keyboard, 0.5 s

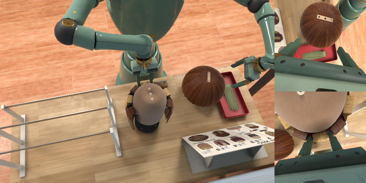R 40 912 484, 6 94 -33, -98 -1 -21, 48. L 493 969 553, -49 87 9, 18 0 98, 110. Base. Camera 1205, 0 90 43, 100 0 0

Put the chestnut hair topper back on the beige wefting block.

R> d7 r30 w14 q2 z34
